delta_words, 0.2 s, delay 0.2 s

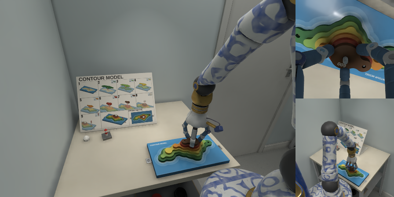R 199 448 483, 0 100 0, -99 0 -10, 41, tips 0 -28 146, 26 14 146, -24 14 146. Base. Camera 529, 0 46 89, 100 -1 0

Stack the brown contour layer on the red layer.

R down 2 open 11t500494500i505503500m494504501 B500500500
